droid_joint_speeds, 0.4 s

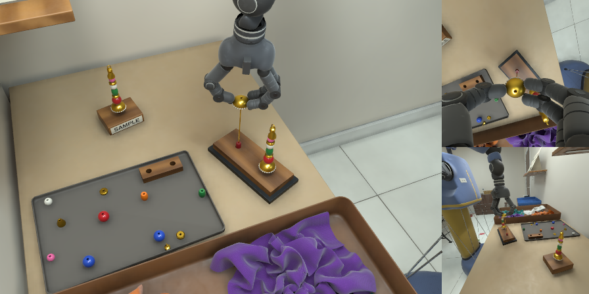R joints 116 54 -121 118 -76 5 -19, 668 -364 181, 4 -4 -100, -98 18 -4, 27, tips 0 -27 159, 15 23 160, -15 22 160. Torso joints 705. Base. Camera 807 324 820, -9 -66 -75, -99 13 1

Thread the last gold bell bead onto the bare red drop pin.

[-0.05, 0.00, -0.01, 0.00, 0.03, -0.04, 0.00, 0.92, 0.000, 0.000, 0.000, 0.000, 0.000, 0.000, 0.000, 0.000, 0.000, 0.000, 0.000, 0.000, 0.000]
